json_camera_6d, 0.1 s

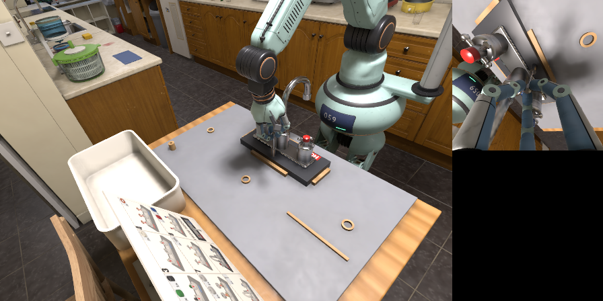R 147 -53 761, 30 59 75, -90 -7 42, 9, tips 0 -12 146, 11 6 146, -12 6 146. Base. Camera 1472, -12 -74 -66
{"arm": {"position": [0.147, -0.053, 0.761], "rotation": [-0.302, 0.801, -0.516, -0.904, -0.069, 0.422], "gripper": 0.009, "thumb": [0.000, -0.012, 0.146], "index": [0.011, 0.006, 0.146], "middle": [-0.012, 0.006, 0.146]}, "base": [0.000, 0.000, 0.000]}

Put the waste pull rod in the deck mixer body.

{"arm": {"position": [0.147, -0.049, 0.764], "rotation": [-0.302, 0.801, -0.517, -0.904, -0.069, 0.422], "gripper": 0.000, "thumb": [0.000, -0.004, 0.142], "index": [0.001, 0.001, 0.140], "middle": [-0.002, 0.000, 0.141]}, "base": [0.000, 0.000, 0.000]}
